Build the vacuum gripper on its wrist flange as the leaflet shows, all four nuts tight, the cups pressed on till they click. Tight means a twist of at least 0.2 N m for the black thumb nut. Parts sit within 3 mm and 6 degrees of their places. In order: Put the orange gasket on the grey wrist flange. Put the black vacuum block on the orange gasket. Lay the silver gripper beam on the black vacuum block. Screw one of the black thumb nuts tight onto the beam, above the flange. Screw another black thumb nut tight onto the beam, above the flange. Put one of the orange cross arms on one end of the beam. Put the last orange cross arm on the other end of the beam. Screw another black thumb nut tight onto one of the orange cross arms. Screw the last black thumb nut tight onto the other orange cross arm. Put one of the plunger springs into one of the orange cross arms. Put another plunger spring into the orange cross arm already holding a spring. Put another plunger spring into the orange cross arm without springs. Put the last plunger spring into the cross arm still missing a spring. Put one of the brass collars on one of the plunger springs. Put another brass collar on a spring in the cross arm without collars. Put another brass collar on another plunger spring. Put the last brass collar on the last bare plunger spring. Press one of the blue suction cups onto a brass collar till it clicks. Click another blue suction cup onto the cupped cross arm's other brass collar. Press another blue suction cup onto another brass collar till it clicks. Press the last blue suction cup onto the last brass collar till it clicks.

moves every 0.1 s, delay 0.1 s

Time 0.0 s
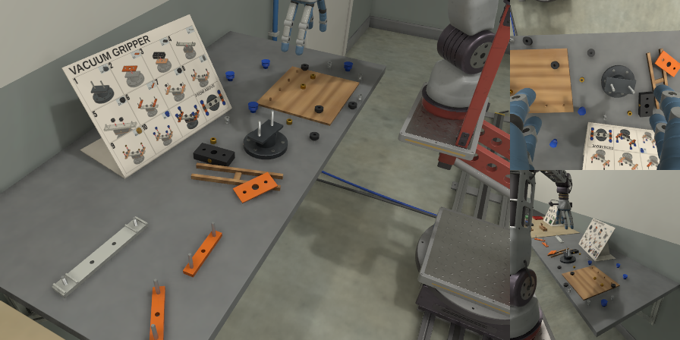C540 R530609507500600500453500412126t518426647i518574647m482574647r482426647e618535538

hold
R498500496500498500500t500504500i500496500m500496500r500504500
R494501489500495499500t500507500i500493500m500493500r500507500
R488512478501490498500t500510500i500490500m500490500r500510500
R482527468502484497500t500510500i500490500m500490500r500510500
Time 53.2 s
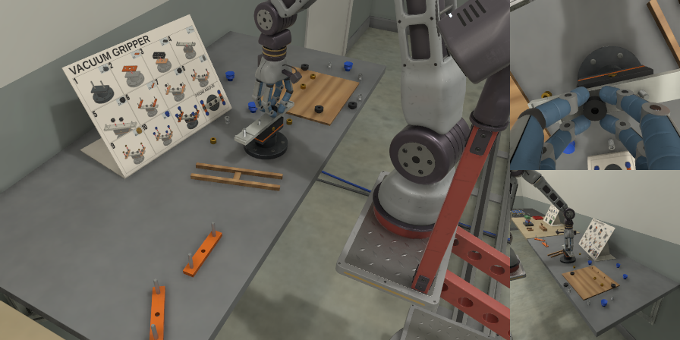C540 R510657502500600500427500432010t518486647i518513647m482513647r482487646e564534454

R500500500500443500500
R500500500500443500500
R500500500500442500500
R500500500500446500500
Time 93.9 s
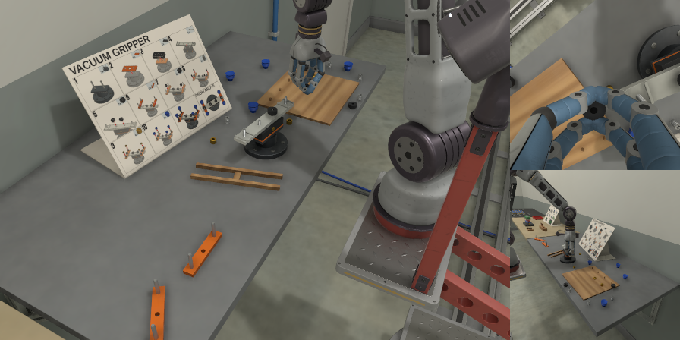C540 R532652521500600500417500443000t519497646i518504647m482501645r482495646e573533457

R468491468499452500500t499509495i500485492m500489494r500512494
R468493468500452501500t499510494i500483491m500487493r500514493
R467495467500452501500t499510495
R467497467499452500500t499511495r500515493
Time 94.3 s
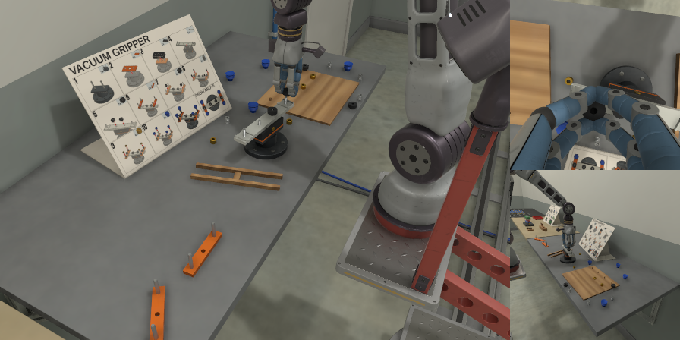C540 R518648507500600500474500403000t519497646i518504646m482501645r482494645e572532450

R467499468499452500500
R468499468499453500500
R471499471499459501500t499509496i500485493m500489495r500513494
R477500478499468501500t499508496i500487494m500490495r500512494
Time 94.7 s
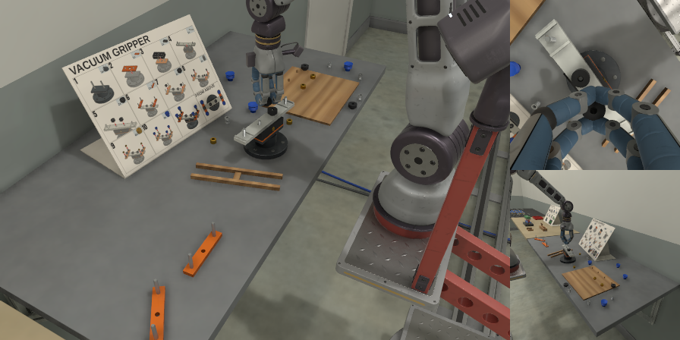C540 R506647495501600500535500406000t519497646i518504646m482501645r482495646e568532447

R486500486500480501500i500488494m500491496r500510495
R494500494500491500500t499506497i500489495m500492496r500509496
Rt499507496i500488494m500491495r500510495
Rt499508496i500487494r500511495
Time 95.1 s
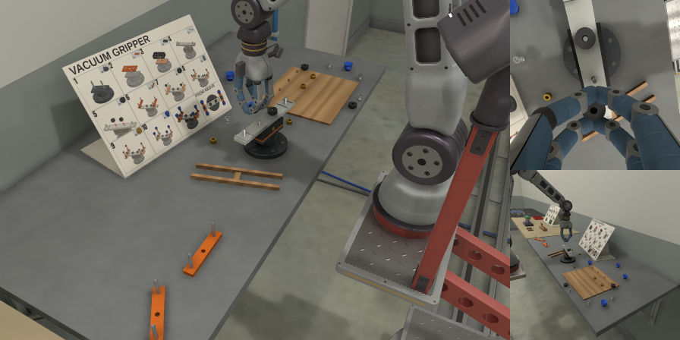C540 R498647486500600500569500428000t519497646i518504647m482501645r482495646e566532446

Ri500487493m500490495r500512494
R502503502t499511495i500484492m500487494r500515493
R505508504t499510495i500485492m500488494r500513493
R508513507t499509495i500486493m500489494r500512494
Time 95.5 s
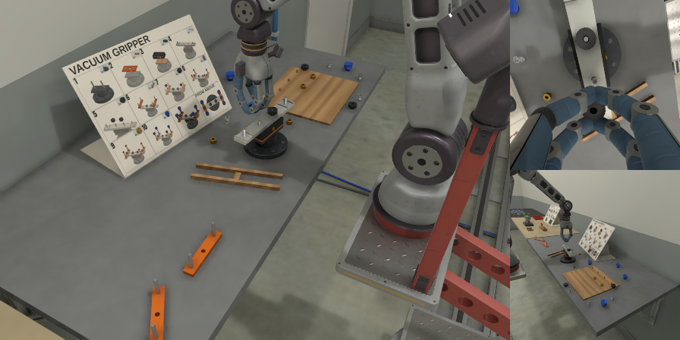C540 R498647486500600500570500428000t519497646i518504646m482501645r482495646e566532446

R509514507t499507496i500488494m500491495r500510495
R507513505t499509496i500485493m500489494r500513494
R503511503t499511495i500483491m500487493r500515493
R500509501
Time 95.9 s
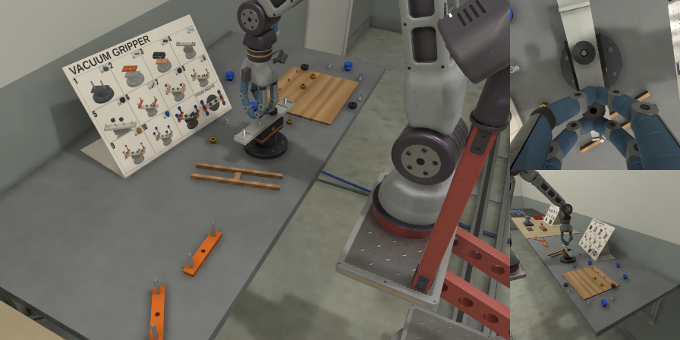C540 R501652489500600500570499428000t519497646i518504646m482501645r482494646e564533448

R500507500t499508496i500487493m500490495r500512494
R500506499i500488494m500492496r500511495
R500507500m500492496
R500505500t499509495i500486493m500490495r500512494
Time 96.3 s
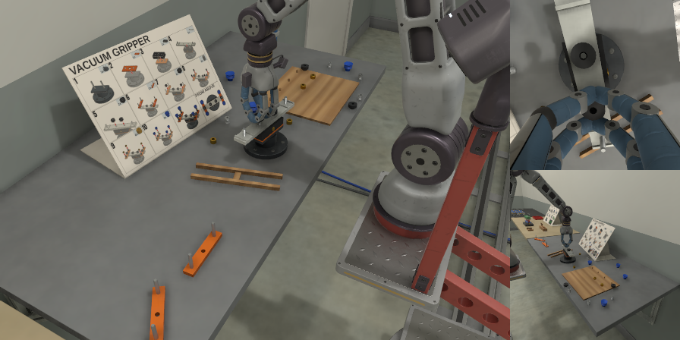C540 R501656490500600500570500428000t519497646i518504646m482501645r482494646e563534449

Rt499509496r500512494
R500500500m500489495r500512494
Rt499509495i500484492m500488494r500513493
Rt499507496i500487494m500491495r500510495
Ri500488494
R500500500500504501500t499512494i500482490m500485492r500516492
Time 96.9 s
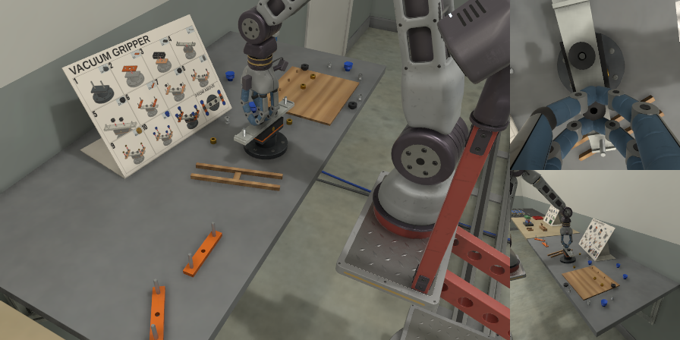C540 R502657489500600500570500428000t519497646i518504646m482501645r482495646e562534450

R500500501500523501500t499514492i500478487m500481489r500520489
R499500501500544500500t499515492i500477487r500520489
R499500501500555500500t499514493i500478488m500481489
R499500501500557500500t499514492i500477487m500480488
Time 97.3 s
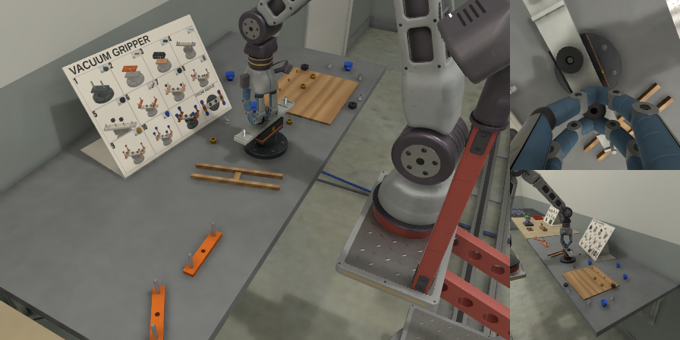C540 R501657489500600500552500415000t519497646i518504646m482501645r482495646e562534450

R499500501500557500500t499513493i500478488m500481489r500519489
R499500501500558500500t499512494i500480489m500483491r500517491
R500500501500558500500t499513493i500478488m500481489r500518490
R500500501500557500500i500479488m500482490
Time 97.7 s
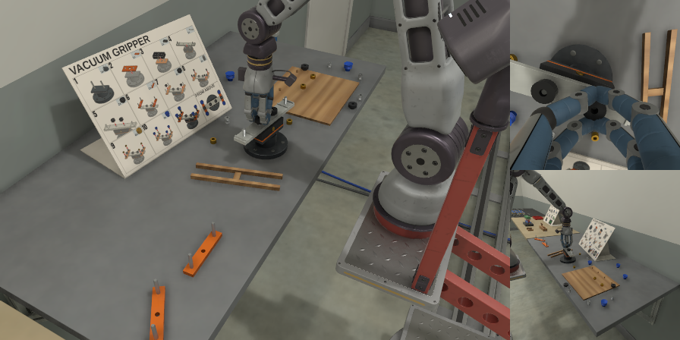C540 R501657490500600500462500407000t519498646i518505647m482502645r482495645e562534450

R500500501500557500500t499511494i500480489m500483490r500516491
R500500501500558500500t499512494m500482490r500517491
R500500500500558500500i500479488
R500500500500557500500t499513493i500479488m500481489r500518490
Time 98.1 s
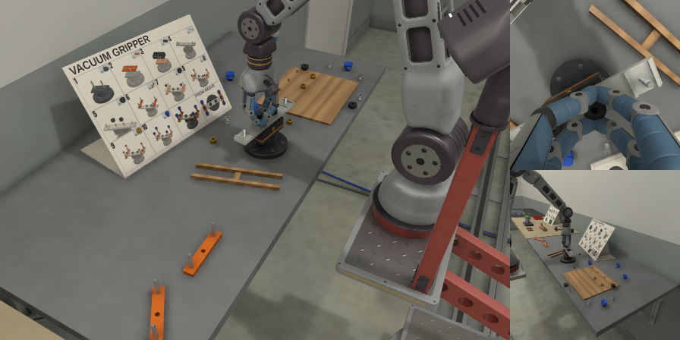C540 R501657490500600500406500466000t519498646i518504647m482502645r482496645e562534450

R500500500500557500500t499512494i500480490m500483491r500516492
R500500500500557500500i500481490m500484491
R500500500501557500500t499512494
R500500500501557500500t499510495i500483491m500487493r500514493
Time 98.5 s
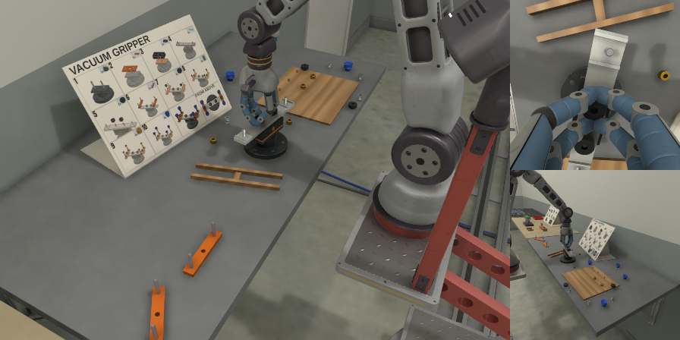C540 R501657490500600499412501547000t519497646i518505647m482501645r482495646e562534450

R500500500500557500500r500513493
R500500500500558501500
R500500500500558500500m500486493r500514493
R499500500500557500500t499512494i500482490m500485492r500516492
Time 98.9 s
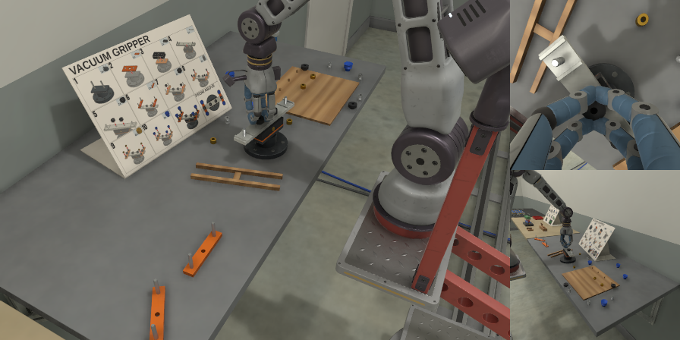C540 R501657490500600500466500594000t519497646i518504647m482501645r482495646e562534450

R499500500500557500500t499511494r500515492
R499500500500557501500i500483491m500486492r500514493
R499500500500558500500m500485492
R499500500500558500500t499512494i500481490m500483491r500516492
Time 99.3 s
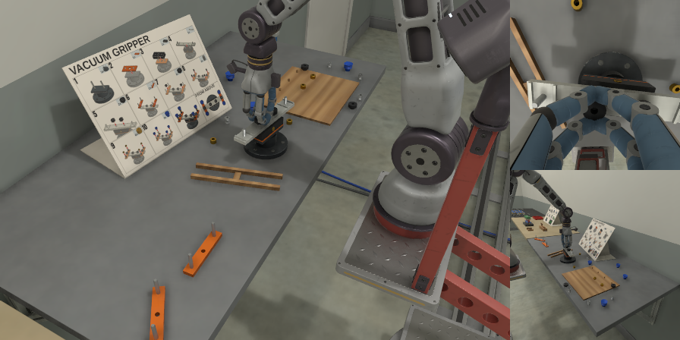C540 R501657490500600499556501583000t519497646i518504646m482502646r482496645e562534450

R499500500501557500500i500480489m500482490r500517491
R499500500501557500500i500481489r500516491
R499500501500557500500t499510495i500483491m500485492r500513493
R499500501500554500500
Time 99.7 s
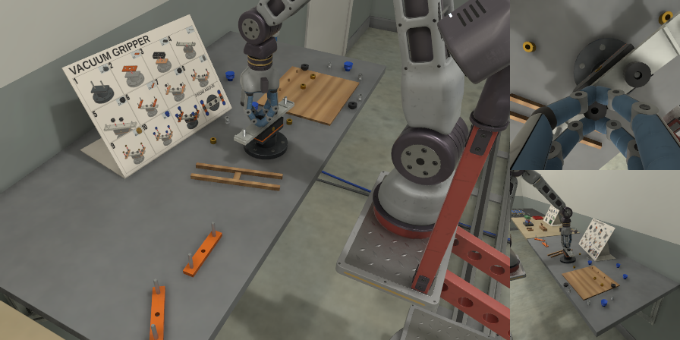C540 R501657490500600500599500514000t519498646i518504646m482503646r482496645e562534450

R499500501500534500500t499511494m500484491r500514492
R499500501500513500500i500482490
Rm500483491r500515492
Rt499512493i500479488m500480489r500517491
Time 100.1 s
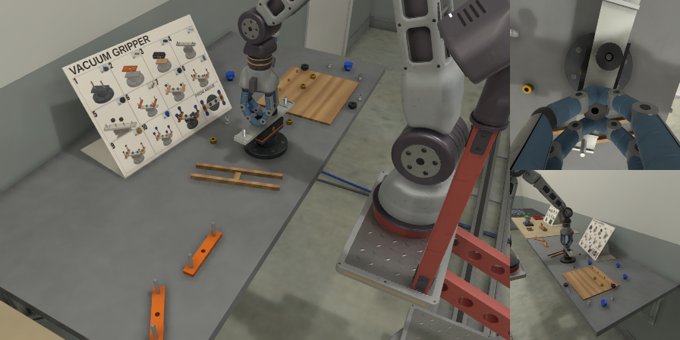C540 R501657490500600500593500463000t519498646i518505647m482503646r482496645e562534450

Rt499513493i500478488r500518491
Rt499507496i500485492m500487493r500512494
R500500501500494500500t499497499i500498497m500500498r500500499
R500500501500475500500t499489501i500507499m500509500r500492501
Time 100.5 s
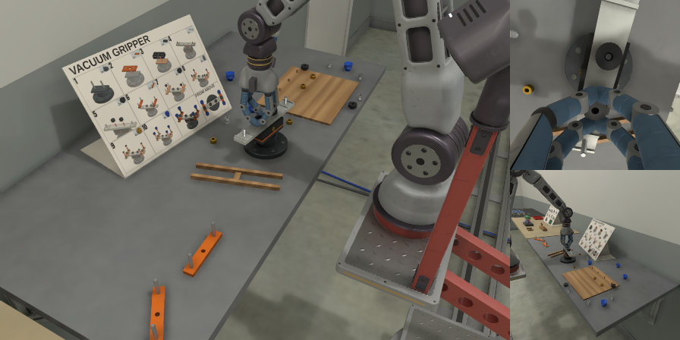C540 R501657490500600500593500463000t519498645i518505647m482503646r482496645e562534450

R499500501500454501500t499489502i500509501m500512502r500490502
R499500501500444501500t499489502i500509501m500513502r500489502
R501500500500442500500i500507501m500512502r500493501
R501500500501441500500t500499500i500503500r500498500
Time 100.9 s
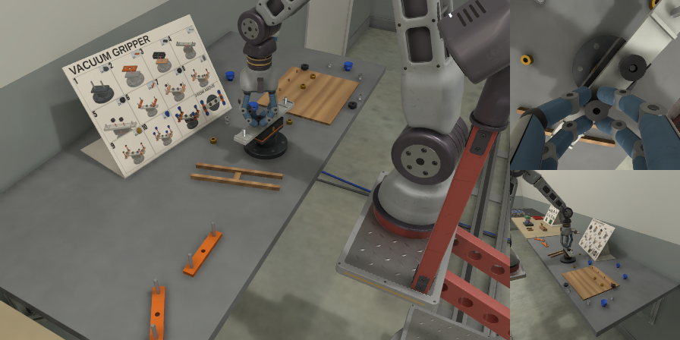C540 R501657490500600499599500516008t518488646i518512646m482510646r482488646e561534450

R500500500500442500500i500500501m500501500r500501500
R500500500500443500500i500498500m500497500
R500500500500443500500m500496500
R500499500500443500500r500501500
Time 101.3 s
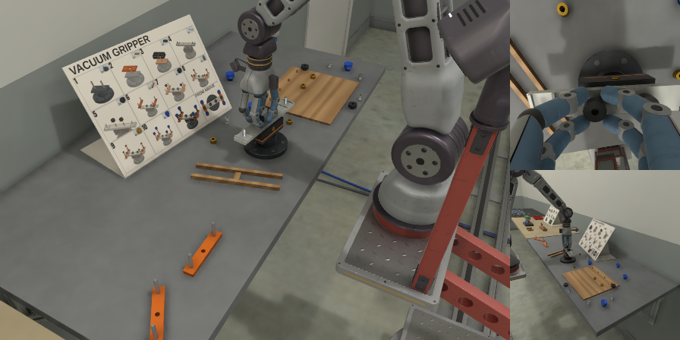C540 R501658490500600500554500584012t518486646i518514647m482516647r482486647e562534450

R499500501500443500500
R500500500500443500500
R500500500500443500500
R500500500500442500500
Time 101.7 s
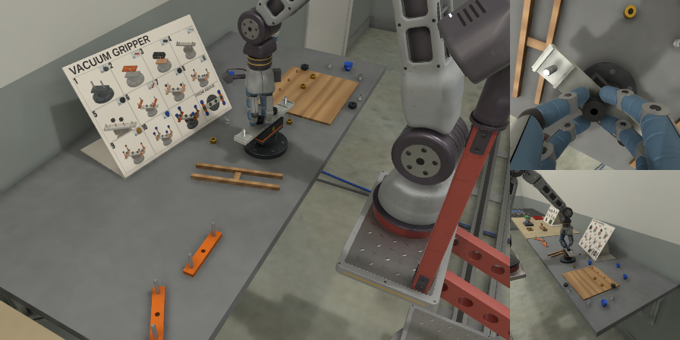C540 R501657490500600500473500596010t518487646i518513647m482513647r482487647e562534450

R500500500500443500500
R500500500500443500500
R500500500500443500500
R500500500500443500500
